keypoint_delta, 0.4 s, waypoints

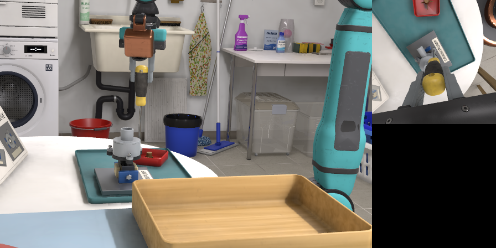R -100 233 1531, 0 100 0, 100 0 -4, 31. Camera 1217, 1 22 98, 100 -5 0

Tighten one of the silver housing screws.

R499506501517501472485501527
